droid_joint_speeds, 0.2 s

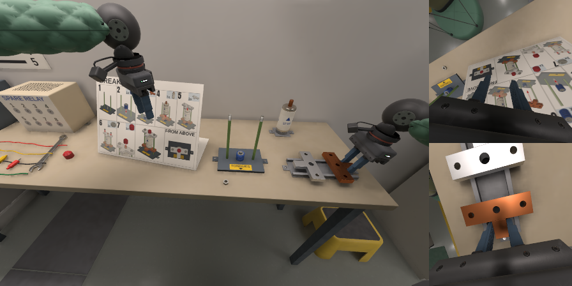R joints 123 101 -118 131 -83 89 -49, 476 -514 31, 4 20 -98, 99 -16 0, 28. L joints 122 49 -103 124 113 -88 22, 597 162 213, 0 0 -100, 76 65 0, 42. Torso joints 484. Camera 142 -10 453, 76 -7 -64, -9 -100 0

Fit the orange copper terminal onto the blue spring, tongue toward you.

[0.02, -0.01, 0.10, 0.00, 0.08, 0.09, 0.03, 1.00, 0.00, 0.00, 0.00, 0.00, 0.00, 0.00, 0.00, 0.62, 0.000]
